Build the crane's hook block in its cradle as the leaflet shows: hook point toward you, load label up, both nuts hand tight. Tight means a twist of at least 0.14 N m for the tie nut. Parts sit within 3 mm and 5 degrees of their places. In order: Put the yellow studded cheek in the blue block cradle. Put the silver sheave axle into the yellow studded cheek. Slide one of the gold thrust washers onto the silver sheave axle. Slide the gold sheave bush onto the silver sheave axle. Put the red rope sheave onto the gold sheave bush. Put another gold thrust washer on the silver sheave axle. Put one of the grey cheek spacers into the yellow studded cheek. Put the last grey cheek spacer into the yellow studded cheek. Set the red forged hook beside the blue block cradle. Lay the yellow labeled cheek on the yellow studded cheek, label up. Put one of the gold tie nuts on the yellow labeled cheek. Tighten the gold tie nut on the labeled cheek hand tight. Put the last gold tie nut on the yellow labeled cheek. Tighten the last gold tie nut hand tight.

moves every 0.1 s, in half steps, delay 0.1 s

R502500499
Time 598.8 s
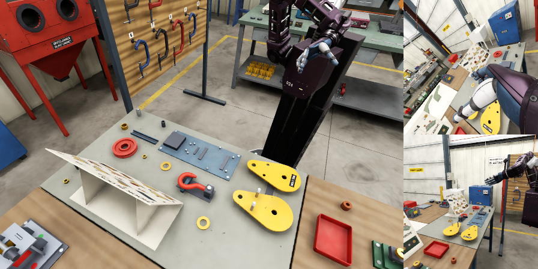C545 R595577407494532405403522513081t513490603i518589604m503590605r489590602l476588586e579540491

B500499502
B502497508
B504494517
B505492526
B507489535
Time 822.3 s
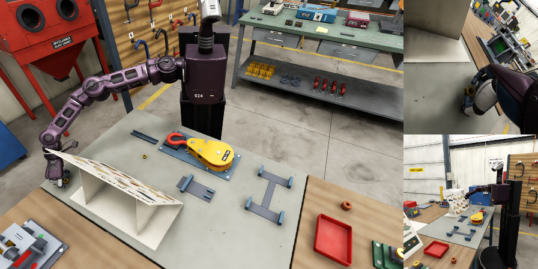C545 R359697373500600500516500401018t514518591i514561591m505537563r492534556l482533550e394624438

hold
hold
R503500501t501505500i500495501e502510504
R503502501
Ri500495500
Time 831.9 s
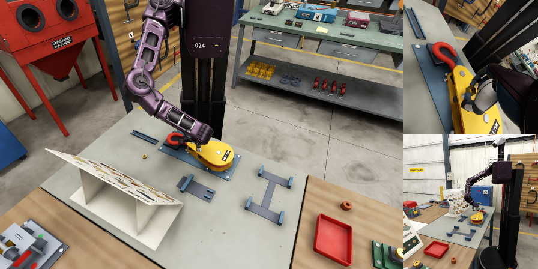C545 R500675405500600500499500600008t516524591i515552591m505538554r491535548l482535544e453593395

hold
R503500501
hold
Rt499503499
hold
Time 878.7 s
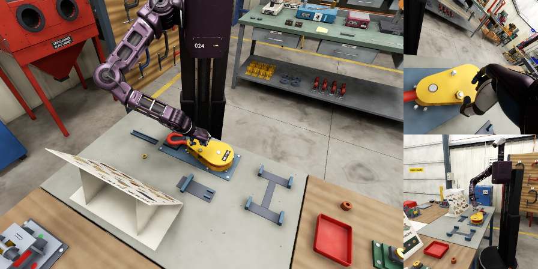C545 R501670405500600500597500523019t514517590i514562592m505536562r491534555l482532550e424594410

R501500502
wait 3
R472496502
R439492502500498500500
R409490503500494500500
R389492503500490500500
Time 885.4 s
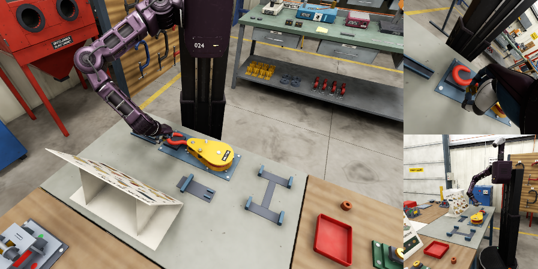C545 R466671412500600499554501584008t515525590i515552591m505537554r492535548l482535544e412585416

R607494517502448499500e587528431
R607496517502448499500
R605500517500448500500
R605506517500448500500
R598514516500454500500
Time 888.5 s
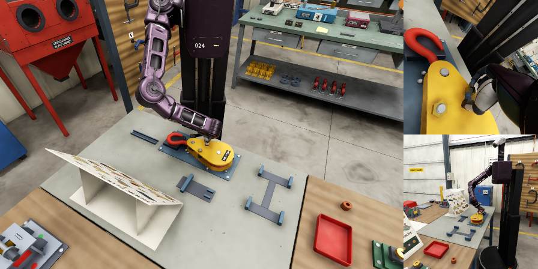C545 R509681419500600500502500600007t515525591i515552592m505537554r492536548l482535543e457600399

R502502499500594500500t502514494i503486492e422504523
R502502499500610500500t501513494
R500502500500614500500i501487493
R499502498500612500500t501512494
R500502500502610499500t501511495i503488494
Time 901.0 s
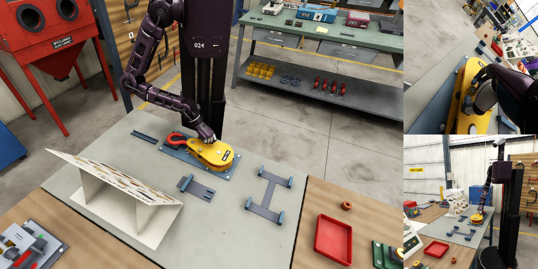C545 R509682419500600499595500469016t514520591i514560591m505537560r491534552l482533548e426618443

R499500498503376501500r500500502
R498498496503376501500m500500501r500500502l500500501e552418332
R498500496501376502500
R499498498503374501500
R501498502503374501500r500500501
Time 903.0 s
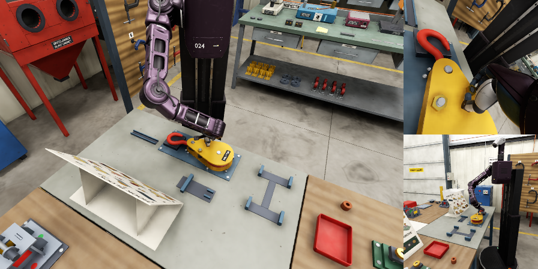C545 R509682419500600500483500599008t514524591i515553592m505536562r491534555l482533550e462601399

R501500502500524500500t502520489i504482487m500500497l501500498
R503498501500562500500t503523487i505479485r500500498
R503500501500600500500t503521487m500500497r500500498l501500498e415504522
R501500502499616498500t503523486i505478485r500500498l500500498
R500500500499618498500t502521487i504479486m500500497r500500498l500500498
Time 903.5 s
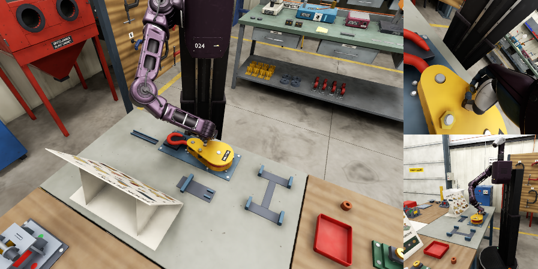C545 R509682418500600500544500590006t515526590i515552591m505537558r492534552l483533547e447602403

R500500500500616500500t501519489i504480488r500500498l500500498
R498500501500616500500t501516491i504482490m500500497r500500498
R499500503500614500500t500514492i503484491r500500498l500501498
R502500504500612500500t500512494i503486493r500501498
R502500504500616500500t499510495i502488494m500501499r500501498
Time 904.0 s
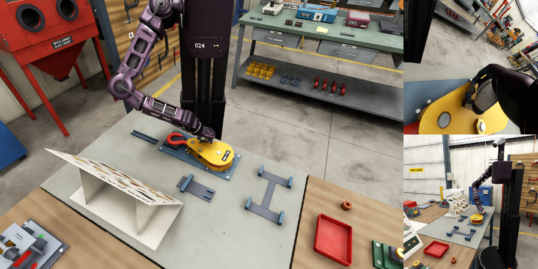C545 R509682418500600500600500509006t515526591i517552592m505537554r492534549l482534544e427609423

R502500504498618501500t500509495i500490494m500501499l500501499
R501498502498620501500t503507497i498493496m500501499r500501499
R499498498496622502500t503506497i501494496
R499498498496622502500r500501499
R498498501499614503500i501493496
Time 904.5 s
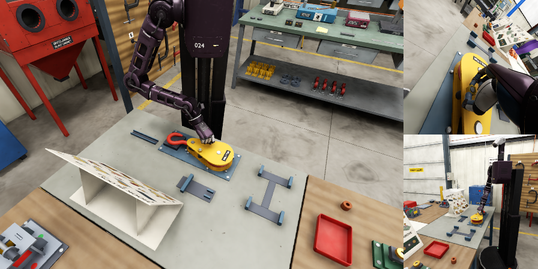C545 R509682418501600501557500418007t515525590i515552592m505538553r492536547l482535543e435626466

R498498501499574503500t501507497i501492496
R498498501499530503500t501509497i502490495
Ri502489494
Rt501510496i502488494
R500500500t501507497i501491496
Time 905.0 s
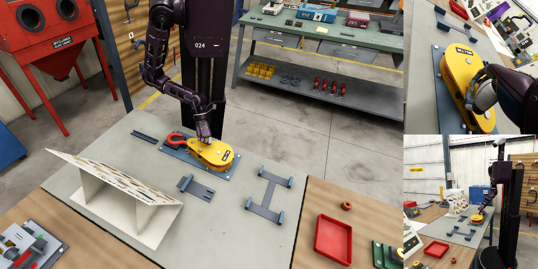C545 R509682418500600500527500404006t515526590i515552592m505538553r492536547l482535543e445628477

R500500500498498501500t500502499i500497499
R500500500498496501500t500499500i500501500
R500500500501494502500t500497501i500503500
R500500500501484502500t499495500i500505499e478498477
R504500498500444500500t499494500i499506499m500499504r500500503l500500501
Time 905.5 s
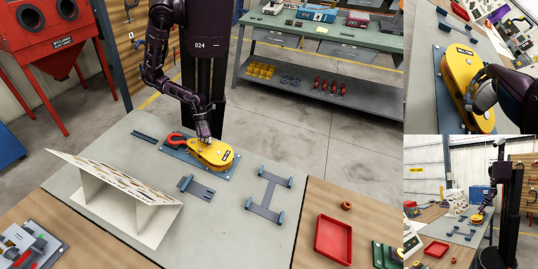C545 R508682419500600500533500405012t515523591i515556592m505538553r492536547l482535543e443628475

R505500497500402500500t499497499i499504499m500500505r500499503l500498505
R504500498500380500500i499501500m500500505r500498506l500499503
R502500499502376499500m500500505
R502500499502376499500m500499504r500500503l500500501
R502500499502376499500t500500501m500499503r500500502
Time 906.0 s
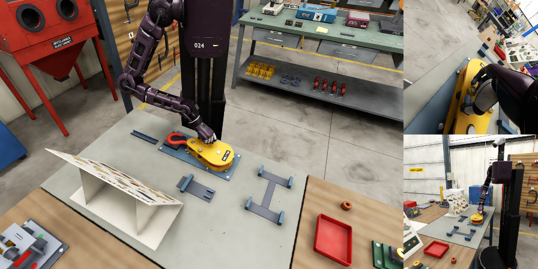C545 R509682419500600499597500475016t514520590i514559592m505537561r492534554l482533547e426617439

R502500499503380501500r500500502
R498500496503384501500m500500501l500500501
R497500495501386502500l501500501
R501498497501384502500l501500502
R503496503503380501500
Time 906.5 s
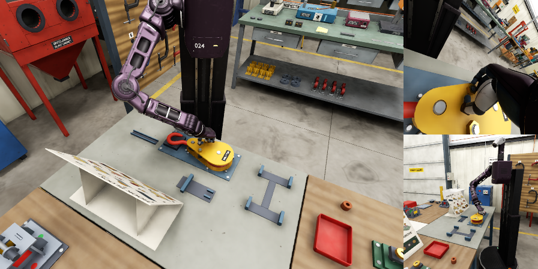C545 R509682418500600498571501570016t514520591i514559592m505536562r492534555l482533549e440600404

R504498505503374501500
R504498505503374501500
R503498503501376502500e609494478
R503498501501410502500
R504498500501456502500
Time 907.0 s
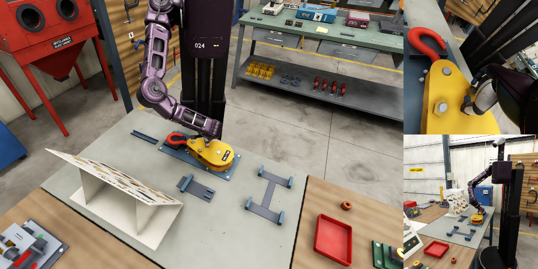C545 R509682419501600500478500598016t514520591i514559592m505536562r492534556l482533550e464599398

hold
hold
R501500502500490500500t501505500i501495500
R501500502500480500500
Ri500495500
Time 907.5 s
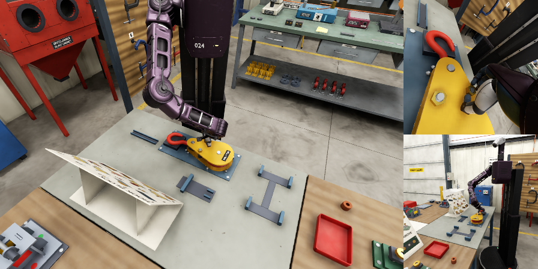C545 R509682419500600501466500594010t515523591i515555592m505536562r492534556l482533550e467599398

Ri500496500
R501500502500506500500t499500499i500497499
R501500502500518500500t500510494i502489493m500500498r500500498l500500499
R503500501500552500500t502520489i504481487m500500497l500500498e459502501
R503500501500588500500t503523487i505479485r500500497
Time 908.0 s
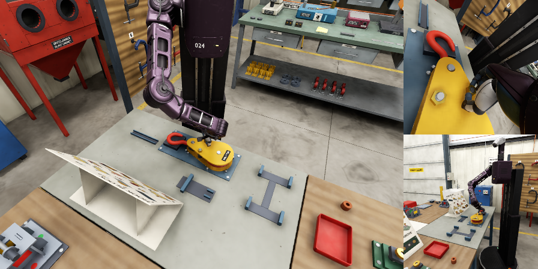C545 R509682419500600500480500598007t515525590i515552591m505536561r492534554l482533549e464599398

R503500501500608500500m500500497l500500498
R500500500500612500500i505479486r500500498l501500498e405504524
R500500500498610501500t502520489i504480488m500500497r500500498
R500500500498612501500t502518490i504482489r500500498l500500498
R499500498500610500500t501516491i503483490m500500497r500500498
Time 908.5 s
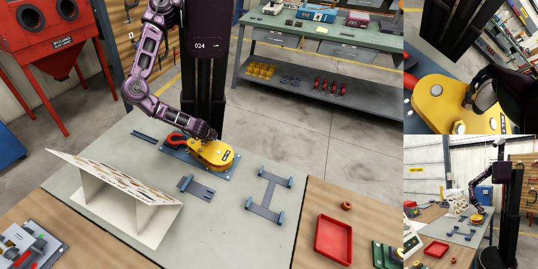C545 R509682418500600499570501572006t516526591i515552591m505536556r492534551l483533546e441600404

R498500501500608500500t500513493i503486493r500500498l500500498
R502500504500608500500t500511494i502488494m500500498r500500498l500501498
R502500504499610498500t500510495i502489495m500501498r500501498
R501500502500612500500t500509495i502491495
R501500502498612501500t501508496i501492496l500501499
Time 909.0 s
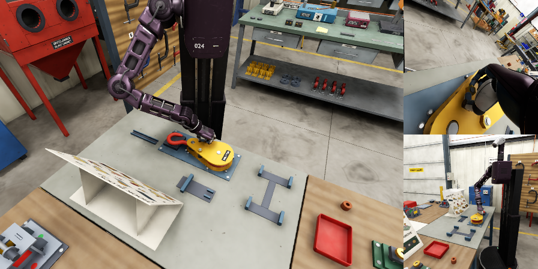C545 R509682418501600501599500483007t514525590i516552592m505537553r492534548l482534543e425614432

R501500502496612502500r499501499
R500500500498614501500
R498500501499614503500
R498500501499608503500r500501500
R497500503499574503500
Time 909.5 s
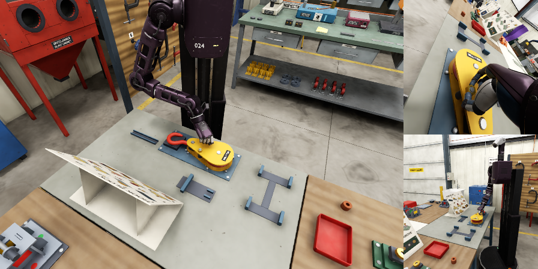C545 R509682418501600501541500409007t515525590i516552592m505537553r491535547l482535542e439627470

hold
R499500503499508503500i501490495
Ri501490494
hold
Rt500506497i501491495
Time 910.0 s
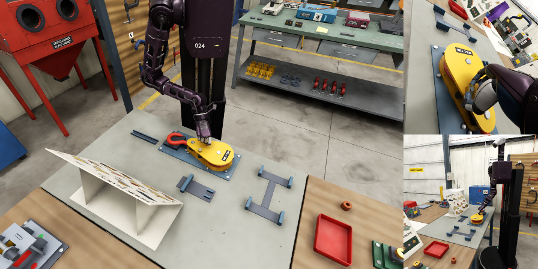C545 R509682418500600500527500404007t516525590i515553592m505537553r492536547l482535542e444628475

R501500502501496502500t500502499i501497499
R501500502500494500500t500499500i501501500
R501500502500492500500t499497500i500503500
R501500502500486500500t499495501i499505500
R502500499500450500500t499495500i499506499m500499504r500499503l500499501e446486441
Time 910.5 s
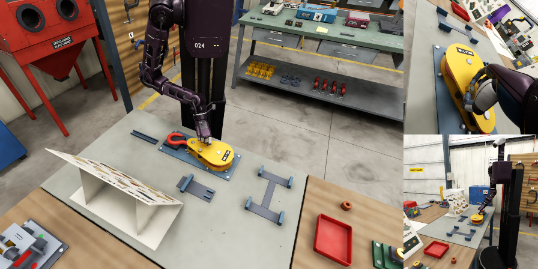C545 R508682419500600500532500405012t515522590i515556592m505537553r492536547l482535542e442628474

R504500498500408500500t499498500i499504499m500500505l500498504
R503502497501382502500i499501500m500500505r500498504l500499503
R501502497500374500500m500500505r500499504l501499505
R502500499502374499500i500499500m500500504r500499504
R502498499502378499500m500500503r500500503l500500503
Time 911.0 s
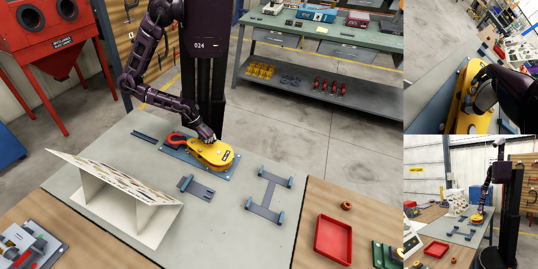C545 R509682419500600499596500473015t514520590i514559592m505537561r492534553l482533548e426617439

R501498497503382501500
R498500496503390501500r500500501l500500501
R497500495501396502500
R498500496501394502500
R503498501503390501500
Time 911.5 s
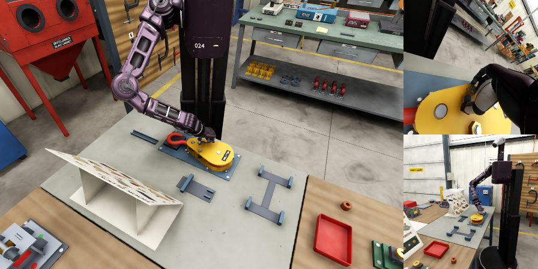C545 R509682418500600499576501565015t514520590i514559592m505537562r492534555l482533550e440598403

R504498505502384499500
R503498503502378499500
R503498503501374502500e602506486
R505498502501390502500
R504498500501432502500
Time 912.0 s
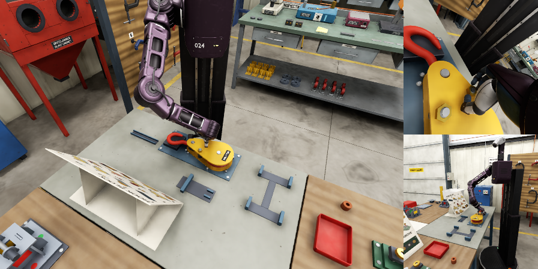C545 R509682419501600500484500599015t514520590i514559592m505537562r492534555l482533550e463599398

hold
hold
R499500503
hold
R503500503498502501500t501505500i501495500
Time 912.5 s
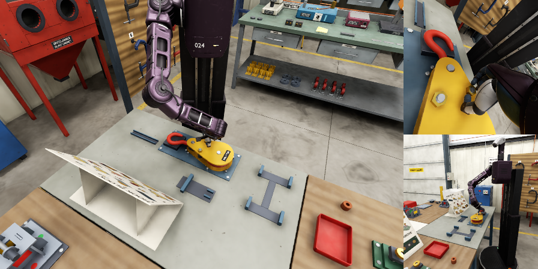C545 R509682419500600501473500596015t514520590i514559592m505537562r492534555l482533550e466599398

R503500501498512501500
R501498502500518500500t500504500i500495500
R501498502500514500500t500498500i500499500
R501500502500508500500t500506497i501493497m500500499r500500499l500500499
R501500502500510500500t502517491i504484490m500500497r500500498l500500498
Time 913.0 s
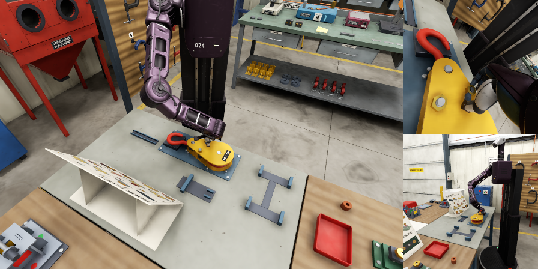C545 R509682419500600500484500599007t514524590i515552591m506537561r492534555l482533549e463599398

R501500502500524500500t503525485i505479484r500500497l501500498
R501500502500562500500t503523486i505480485m500500497l501501498
R501500502500600500500t503524486i505478485m500500497r500500498l501501498e414504518
R501500502500616500500t503523486i505479486r500500498l500500498
R500500500500620500500t503521487i505480486m500500497r500500498l500500498
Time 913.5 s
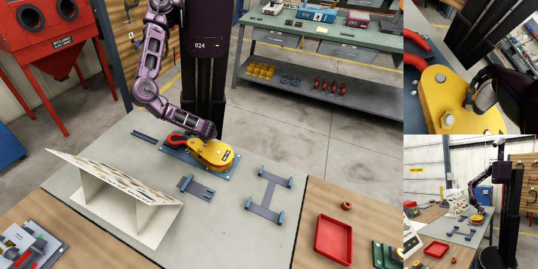C545 R509682418500600500543500590007t515526591i515553591m506537557r492534551l482534546e448600402

R500502500500620500500t502519489i504481488r500500498l500500498
R501500502500620500500t502517491i504483490m500500498r500500498e410526573
R502500504499618498500t501515492i503484491m500500498r500501498l500501498
R502500504499616498500t501513493i503486493
R502500504499616498500t500512493i502488493m500501498
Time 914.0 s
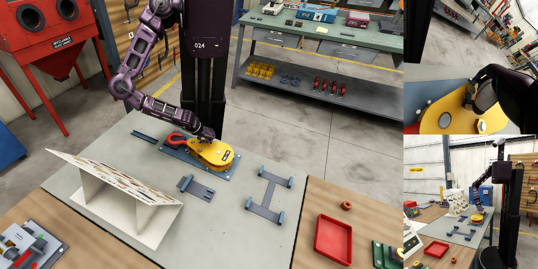C545 R509682418500600500600500508006t515526591i517552592m506537554r492534548l482534543e427609423

R502500504500620500500t501511494i500489494m500501499r500501499l500501499
R502500504498622501500t501510495i499490494
R500500500498622501500t502510495
R498500501498622501500r499501499
R498500501499612503500i502489494
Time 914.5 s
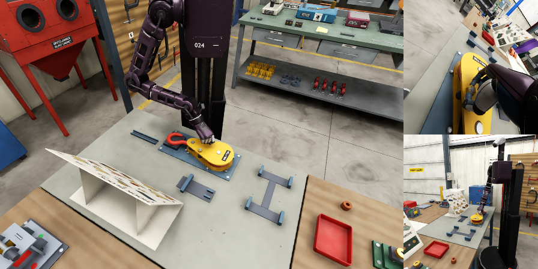C545 R509682418501600501555500417007t515525590i515552592m506538553r492535547l482535542e436626467

R497500503499570503500
R499500503t501511494i503488493
Rt501511495
Ri502487493
Rt500508496i500490495
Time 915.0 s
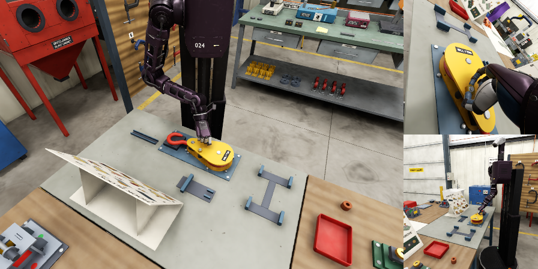C545 R508682418500600500527500404007t516526590i517553592m506538553r491536547l482535542e445628477

Rt500502499i500497499
R501500502500496500500t500498500i501501500
R501500502500492500500t500496501i500503500
R502500499500480500500t500494501i500504500
R504500498498440501500t500497500e437488430
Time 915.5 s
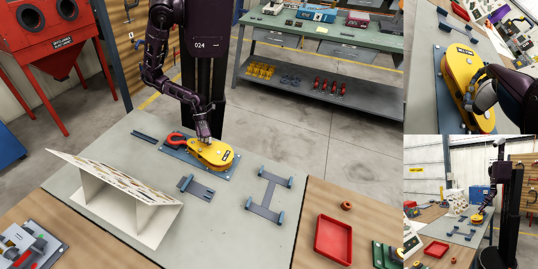C545 R508682419500600500534500406013t515522591i516556592m506538553r491536547l482535542e443627475

R505500497500400500500
R501500497501380502500t499500499i499502499m500499504r500500501l500499501
R501500497502376499500t499499500i498501500m500500505r500498505l501498504
R502500499502374499500t499499500i498501500m500500505r500499504l500499503
R502500499502376499500m500500505r500499505l500499505
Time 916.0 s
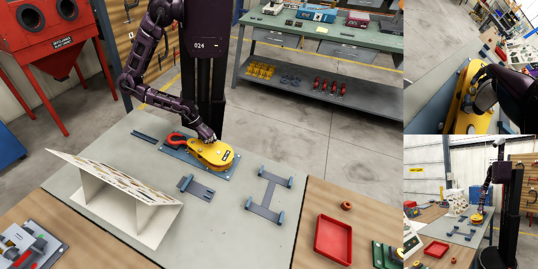C545 R509682419500600499597500478015t515520590i515559592m506538557r491534550l482534545e426616438

R501498497503382501500m500499504r500499504
R498498496503384501500m500499503r500499504l501499503
R497500495501384502500r500500502e580442388
R501498497501382502500m500500501
R504498505503380501500l500500501
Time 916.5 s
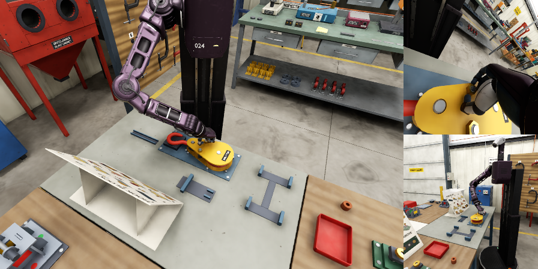C545 R509682418500600499569501573015t514520590i514559592m506536562r491534555l482533549e441600404

R504498505503378501500
R503498503502376499500e608494467
R503498501500378500500
R503498501501414502500
R503498501501460502500
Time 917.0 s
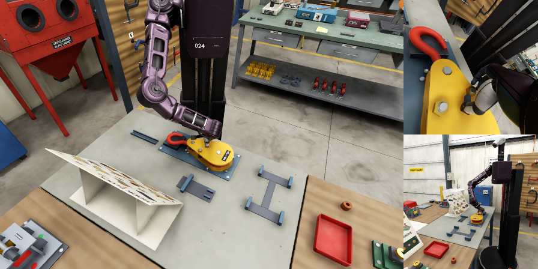C545 R509682419501600500477500597015t514520590i514559592m506537562r491534555l482533550e464599398

R501498502501490502500
hold
Rt500503500i500496500
Rt500505500i500495500
Ri500495500
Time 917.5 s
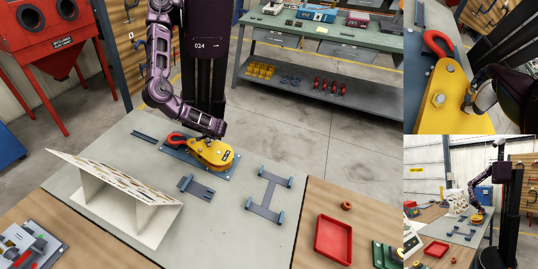C545 R509682419500600501473500596010t514523591i514555592m506537562r491534555l482533550e465599398

Ri500496500
Rt500502499i501496498l500500499
Rt501512494i503488493m500500498r500500498l500500498
Rt503521488i505480486m500500497l501500498
Rt503523486i504480485r500500498l501501498
Rt503523486i504478485m500500497r500500498l501501498
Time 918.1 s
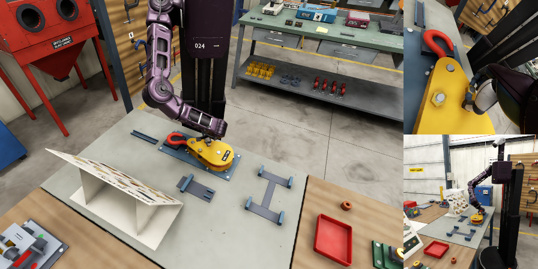C545 R509682419500600501473500596007t515525590i515552591m506537560r491534553l482533548e465599398

Rt503522487i504479486r500500498
R502500504498504501500t503520488i504480487m500500497r500500498l500500498
R502500504498508501500t502518489i503482489r500500498
R501500502500514500500t502516491i503485491m500500497r500500498l500500498
R501502502500548500500t501514493i502487493r500500498
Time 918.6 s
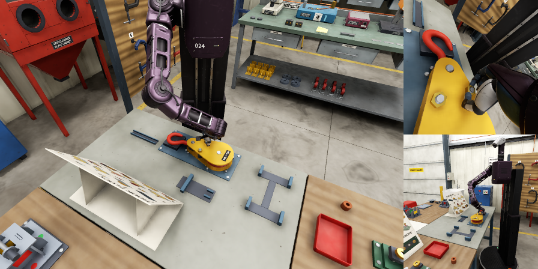C545 R509682419500600500477500597007t515525591i516552592m506537556r492534550l482534545e464599398

R503502501500590500500t501512494i502489494m500500498r500501498l500501498e424504513
R503502501500616500500t500511495i502490495m500501498r500501498
R500500500500622500500t501510495
R500500500500624500500r500501499l500501499e402502537
R501500502500624500500e405514557
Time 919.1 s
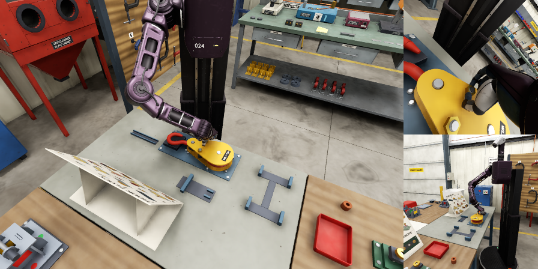C545 R509682419500600500558500581007t514525590i516552592m506538553r492535548l482535543e442600404

R501500502499622498500e406546601
R501500502499620498500
R501500502499620498500e443578663
R501500502500620500500
R501500502498624501500
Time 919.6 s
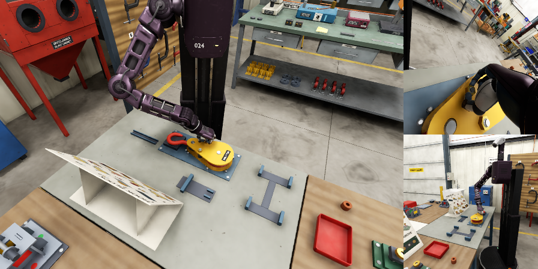C545 R509682418500600501599500489007t514525590i516552592m506538553r492535547l482535543e426616437

R500500500498626501500
R498498501498626501500
R498500501498626501500e608540662
R497500503497592503500
R499500503499546503500
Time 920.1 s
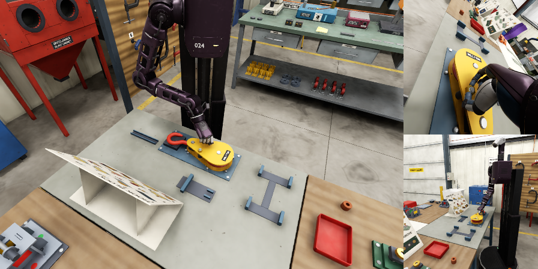C545 R509682418501600501537500407007t515525590i516553592m506538553r492535547l482535543e444628477

R498500501
Ri501488494r500501499
Rt501509496i501489494
R499500503498498501500t500504499i501495498r499500500
R501500502498496501500t499500500i501500500r500499501
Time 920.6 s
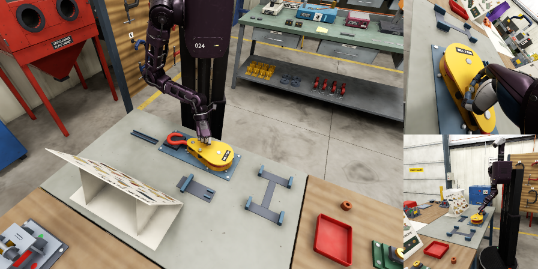C545 R509682418500600500527500404007t516526590i515553592m506538553r492536547l482535543e446628478

R500500500500494500500t499497500i501503500
R500500500500490500500t499495500i500504500
R502500499500458500500t499494500i499505499m500499503r500500502l500499501
R504500500500414500500t499497500m500499506r500499503l501498503
R505500496500386500500m500499507l500499503e399462349
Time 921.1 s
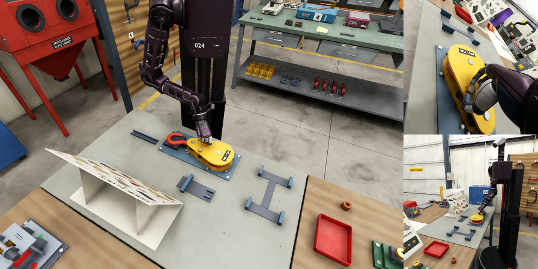C545 R509682419500600499556499417015t515520590i515559592m506537556r492535549l482534544e437626469

R501500497500374500500m500500505r500499505l501499505
R499500498503374501500i500499500m500500504
R502500499503376501500r500500503l500499503
R501500497503378501500r500500502
R498500496503380501500l500500501e552418337
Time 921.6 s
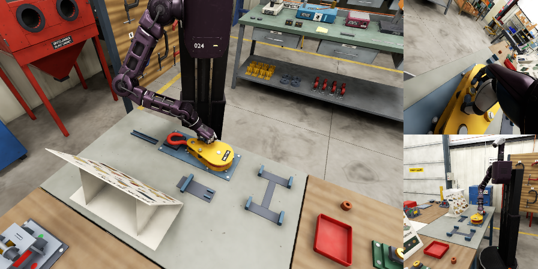C545 R509682419500600499600500501015t514520590i514559591m506536562r492534554l482533549e428610424

R497498495503380501500
R501498497503378501500
R503498501502376499500
R504498505502376499500
R504498505503374501500
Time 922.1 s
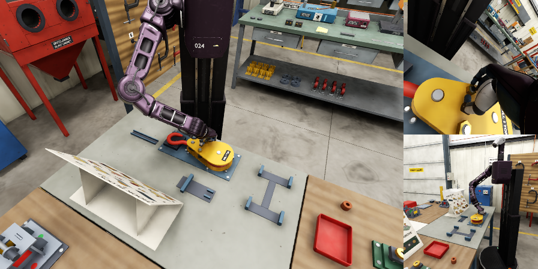C545 R509682419501600499547500588015t514520590i514559591m506536562r492534555l482533550e449601402

R503498503501374502500
R503498501501406502500e585490483
R502498499501452502500
hold
hold
